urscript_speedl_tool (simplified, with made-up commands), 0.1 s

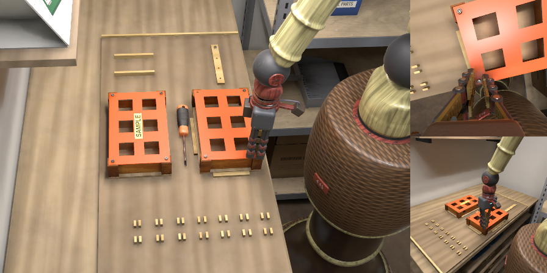R 190 1117 935, 0 100 0, 11 0 99, 15. Base. Camera 1208, 4 75 66, 100 -5 0

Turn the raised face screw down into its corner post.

speedl(in_tool([-0.004, -0.012, 0.001, -0.02, 0.00, -2.23]), a=5)
rq_move(226)
set_base([0.000, 0.000, 0.00])
